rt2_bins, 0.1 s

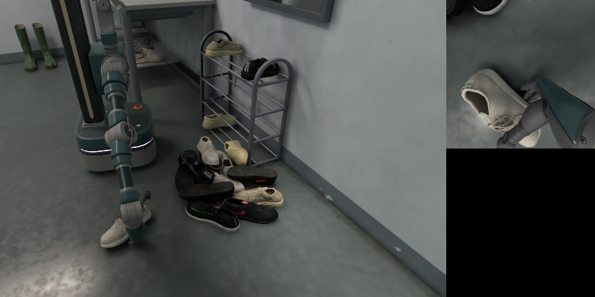R 58 -656 62, -54 60 -59, 57 -25 -78, 96, tips 26 -23 118, 20 103 125, 2 84 126, -13 80 123, -30 81 111. Base. Camera 214 -1562 1057, 21 80 -57, 97 -24 2

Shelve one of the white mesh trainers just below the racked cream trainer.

0 132 124 130 123 123 128 0 128 128 128 128 128 128 128 128 128 128 128 128 128 128 128 128 128 128
